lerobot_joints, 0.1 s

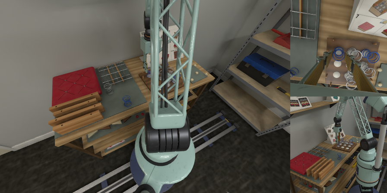R joints 55 27 128 0 25 -23, 360 -468 107, 0 0 -100, -53 -85 0, 55. Torso joints 108. Base. Head -58 54. Camera 19 148 687, 31 -50 -81, -85 -53 0
{"j1.pos": 54.8, "j2.pos": 27.1, "j3.pos": 128.1, "j4.pos": 0.0, "j5.pos": 25.2, "j6.pos": -22.8, "grip.pos": 31, "t1.pos": 107.5, "forward.pos": 0.0, "left.pos": 0.0, "turn_left.pos": 0.0, "pan.pos": -58.0, "tilt.pos": 54.1}

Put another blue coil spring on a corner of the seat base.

{"j1.pos": 54.8, "j2.pos": 27.5, "j3.pos": 128.5, "j4.pos": 0.0, "j5.pos": 24.0, "j6.pos": -22.8, "grip.pos": 24, "t1.pos": 107.6, "forward.pos": 0.1, "left.pos": 0.1, "turn_left.pos": 0.0, "pan.pos": -57.9, "tilt.pos": 54.1}
